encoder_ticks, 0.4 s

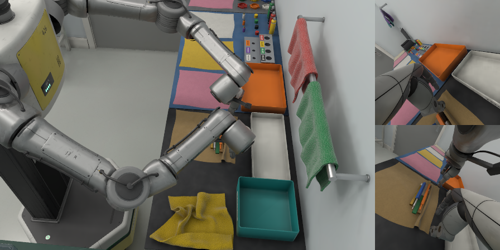R joints 58 30 -54 77 82 -61 -33, 713 -47 56, 1 0 -100, 20 98 0, 19, tips 15 26 134, 17 75 135, 7 47 81, -11 43 72. L joints 76 26 -78 60 -128 96 -61, 715 129 59, 0 -1 -100, -35 -94 1, 19, tips 15 -26 134, 16 -75 135, 7 -47 80, -11 -43 71. Torso joints 704. Base. Camera 608 -766 1036, -5 64 -77, 100 7 0
2704,2394,1438,2926,2979,1357,1668,19,15,26,134,17,75,135,7,47,81,-11,43,72,2908,2341,1165,2725,587,3141,1359,19,15,-26,134,16,-75,135,7,-47,80,-11,-43,71,704,0,0,2048

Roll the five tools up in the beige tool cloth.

2721,2374,1447,2873,3037,1317,1550,19,14,26,134,17,75,135,6,47,80,-11,44,71,2913,2282,1188,2598,610,3199,1437,19,15,-26,135,16,-76,135,7,-47,80,-11,-44,72,704,0,0,2048
